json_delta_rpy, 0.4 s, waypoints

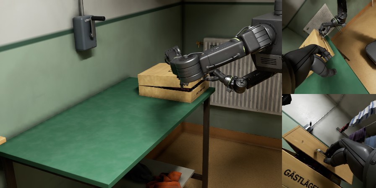R 491 -100 931, 91 26 -33, 33 6 94, 5, tips 13 31 105, 20 48 105, 5 49 105, -9 34 55, -18 33 50. L 449 171 968, 0 0 -100, -20 98 0, 35, tips 12 -16 104, 20 -63 105, 5 -63 105, -8 -34 56, -18 -32 50. Base. Camera -521 1599 1532, 62 -71 -33, -76 -65 -4

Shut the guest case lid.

{"right": {"position": {"x": -2.3, "y": -0.7, "z": -12.2}, "rotation": {"roll": -0.2, "pitch": -0.7, "yaw": 0.0}, "grip": 0.03, "thumb": {"thumb_x": 1.1, "thumb_y": 3.0, "thumb_z": -2.0}, "index": {"index_x": 0.0, "index_y": 0.1, "index_z": 0.0}, "middle": {"middle_x": 0.0, "middle_y": 0.1, "middle_z": 0.0}, "ring": {"ring_x": -0.1, "ring_y": -0.2, "ring_z": -0.1}, "little": {"little_x": 0.0, "little_y": 0.1, "little_z": -0.4}}, "left": {"position": {"x": -0.1, "y": 0.2, "z": 0.0}, "grip": 0.44, "thumb": {"thumb_x": 0.1, "thumb_y": 0.3, "thumb_z": 0.0}, "index": {"index_x": -0.1, "index_y": 0.8, "index_z": 0.0}, "middle": {"middle_x": 0.0, "middle_y": -0.1, "middle_z": 0.0}, "ring": {"ring_x": 0.0, "ring_y": 0.1, "ring_z": 0.0}, "little": {"little_x": 0.2, "little_y": 0.0, "little_z": 0.1}}, "base": {"forward": -0.1, "left": 0.0, "turn_left": 0.0}}
